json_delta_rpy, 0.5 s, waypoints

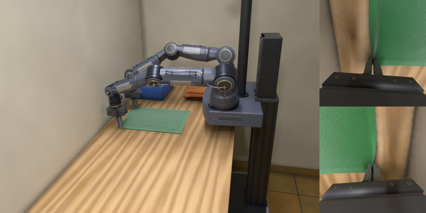R 644 -120 15, -8 1 -100, 99 -6 -8, 4. L 658 142 15, -8 1 -100, -99 6 8, 5. Base. Camera 47 1543 809, 23 -88 -41, -97 -23 -5

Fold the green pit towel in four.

{"right": {"position": {"x": -3.3, "y": 0.1, "z": -2.1}, "rotation": {"roll": -0.1, "pitch": 0.2, "yaw": 0.1}, "grip": 0.04}, "left": {"position": {"x": -2.7, "y": 0.5, "z": -1.9}, "rotation": {"roll": 0.1, "pitch": 0.1, "yaw": -0.1}, "grip": 0.00}, "base": {"forward": 0.0, "left": -0.2, "turn_left": 0.0}}
